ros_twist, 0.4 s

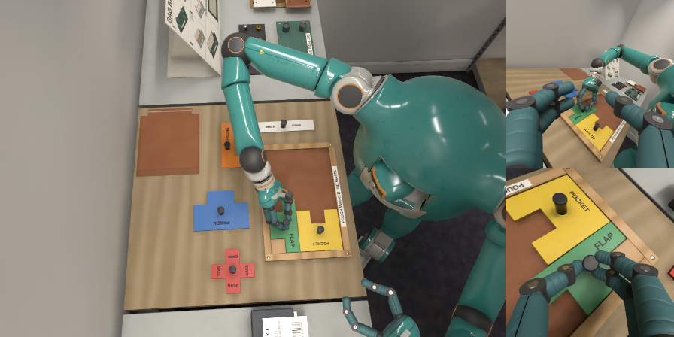R 366 -179 33, 8 64 -77, 97 12 20, 10, tips 0 -15 144, 12 14 146, -12 9 146. L 453 75 258, -13 -99 -7, -94 10 32, 40, tips 0 29 145, 12 -28 146, -12 -28 146. Base. Camera 701 -30 1158, -32 -27 -91, -67 74 2

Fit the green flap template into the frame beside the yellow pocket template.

right_twist: {linear: {x: 0.001, y: 0.001, z: -0.001}, angular: {x: 0.01, y: 0.00, z: -0.02}}
right_gripper: {position: 0.013}
right_thumb: {thumb_x: 0.000, thumb_y: -0.047, thumb_z: 0.020}
right_index: {index_x: 0.000, index_y: 0.036, index_z: 0.012}
right_middle: {middle_x: 0.000, middle_y: 0.036, middle_z: 0.015}
left_twist: {linear: {x: 0.000, y: 0.000, z: 0.000}, angular: {x: 0.00, y: 0.00, z: 0.00}}
left_gripper: {position: 0.039}
left_thumb: {thumb_x: 0.000, thumb_y: 0.000, thumb_z: 0.000}
left_index: {index_x: 0.000, index_y: 0.000, index_z: 0.000}
left_middle: {middle_x: 0.000, middle_y: 0.000, middle_z: 0.000}
cmd_vel: {linear: {x: 0.000, y: 0.000}, angular: {z: 0.000}}
